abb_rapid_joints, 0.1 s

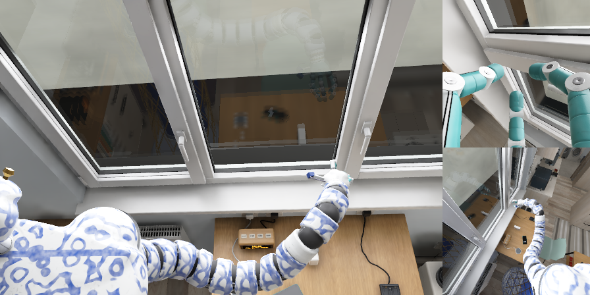R joints 53 14 25 22 79 -30 8, 535 -851 1286, 74 -17 -65, 35 -73 59, 33, tips 0 -25 147, 21 13 147, -21 12 147. Torso joints 837. Camera -214 -609 2613, 55 12 -83, 3 -99 -12
MoveAbsJ [52.6,13.7,24.9,21.8,78.9,-29.5,7.9], vmax, fine, tool0;
g_MoveTo 33.2;
Set_thumb [0.0,-24.5,146.6];
Set_index [21.5,12.5,147.0];
Set_middle [-21.0,12.5,146.7];
Set_torso [837.1];

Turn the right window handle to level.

MoveAbsJ [48.5,14.5,24.5,19.7,73.1,-27.2,1.8], vmax, fine, tool0;
Set_thumb [0.0,-25.2,145.7];
Set_index [21.4,12.4,147.0];
Set_middle [-20.8,11.9,146.8];
